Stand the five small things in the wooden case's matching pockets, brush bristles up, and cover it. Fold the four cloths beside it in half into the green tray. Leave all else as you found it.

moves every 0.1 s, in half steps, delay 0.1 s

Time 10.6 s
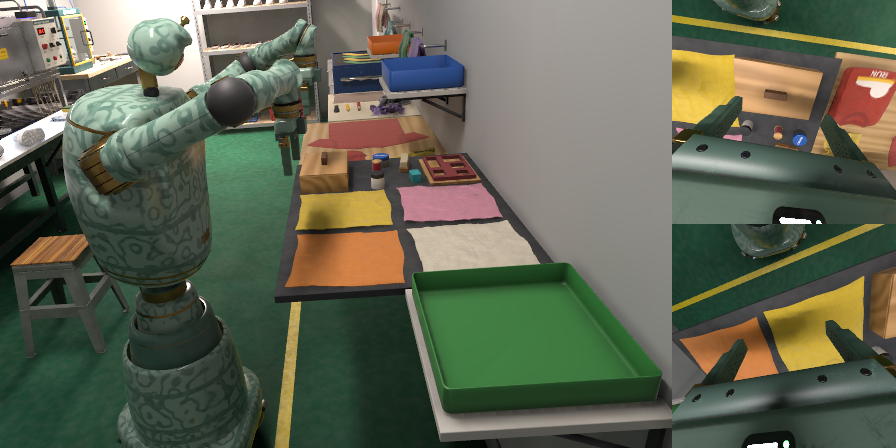C524 R466604575501600501509499600110e447547505 L474588661500600499509501600110e423558705

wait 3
Re500496500 Le498494501
R500502500e498492501 Le498488501
Re498490501 L498502501e497488503
Re498490501 Le495488503
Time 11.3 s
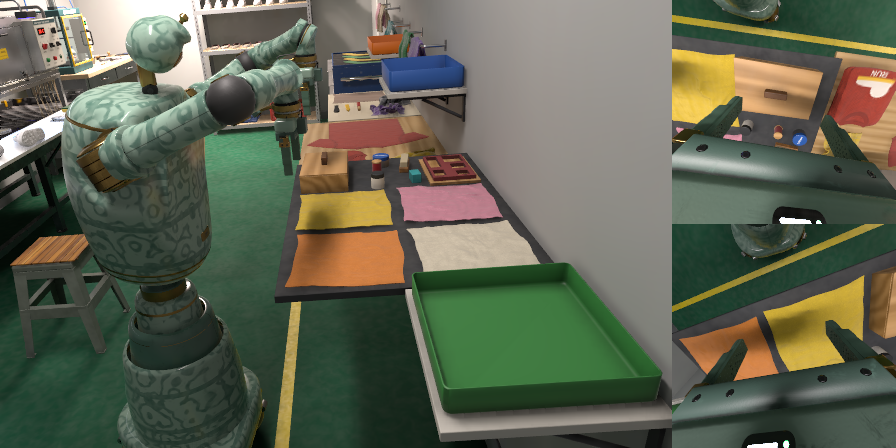C524 R466604575500600501509499600110e447545505 L474588661500600500509500600110e423556705

Re496486501 Le494482502
Re496486501 Le493480504
Re496484501 L499500498e493478504
Re497484503 Le494476502
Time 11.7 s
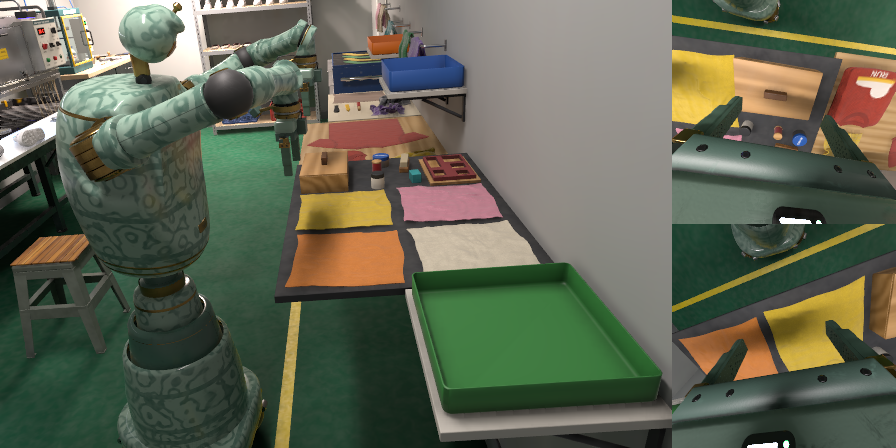C524 R466604575500600501509499600110e446542505 L474588661500600500509500600110e422551706

R498502499e497486503 Le494478502
Re496486501 Le493482504
Re497484503 Le494478502
Re497486503 Le494476502
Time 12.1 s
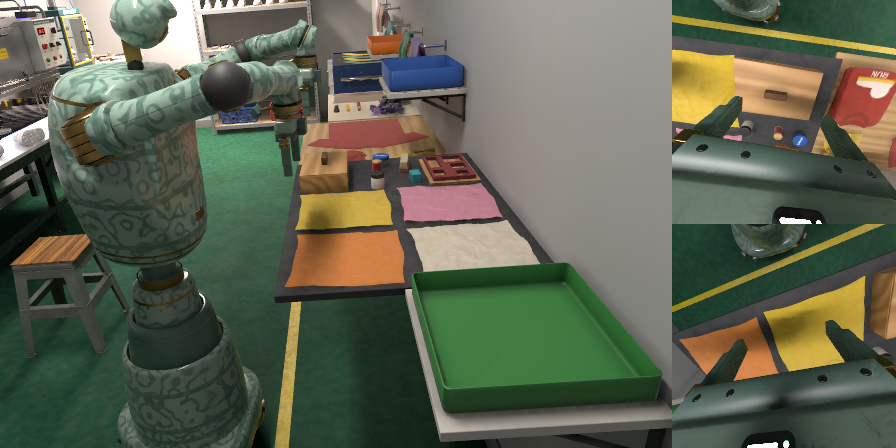C524 R466604575500600501509499600110e446538506 L474588661500600500509500600110e420546706

R498498501e497486503 Le496478501
R498498501e497482503 Le494476502
Re497484503 Le494476502
Re497488503 Le496478501
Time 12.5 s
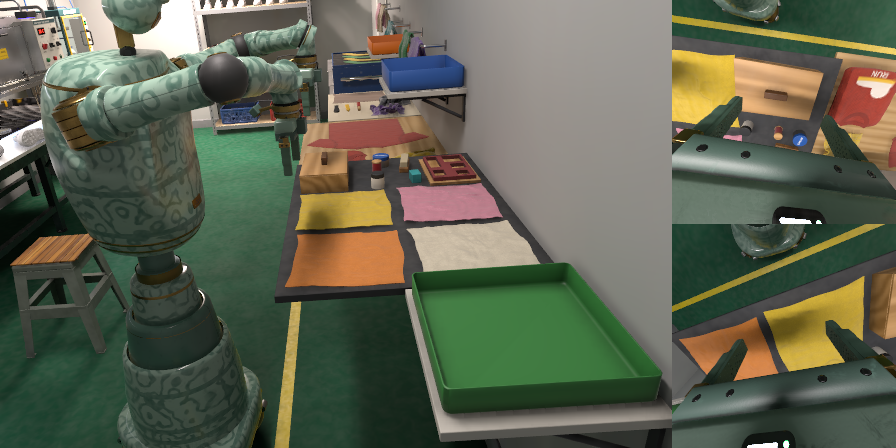C524 R466604575500600500509500600110e445535507 L474588661500600500509500600110e419541706

Re497484503 Le496474501
Re497482505 L498498499e496470501
R498498499e497486503 L498498499e496476501
Re499490502 Le498482501
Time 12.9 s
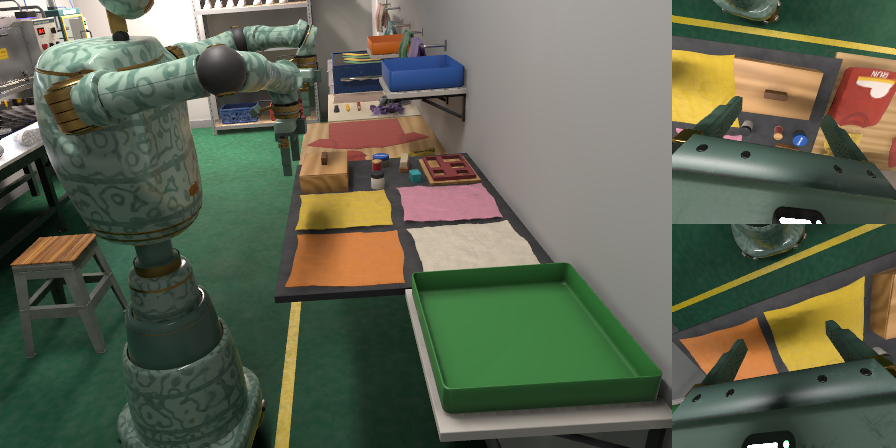C524 R466604575500600500509499600110e444532508 L474588661500600500509500600110e419535706

Re499492502 L500498500e498488501
R500498500e499496502 Le496494501
hold
L498498501
